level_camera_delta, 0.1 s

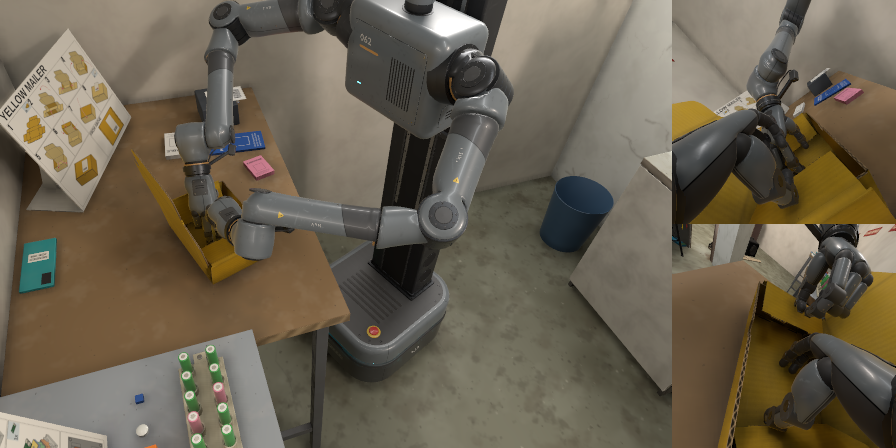R -262 925 864, 1 100 -1, 22 -1 -97, 62, tips 16 5 123, 27 84 125, 6 84 124, -13 41 66. L -213 854 799, -26 90 35, 53 44 -73, 18, tips 17 -21 108, 26 -67 109, 6 -44 75, -13 -41 67. Base. Camera 1743, 4 72 69, 100 -5 0

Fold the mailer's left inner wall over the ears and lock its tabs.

R499514503499500499496t500505501i500500500m500500501r500500500 L511484479491493492510t500509500i500495500m500499500r500500500 B500500501
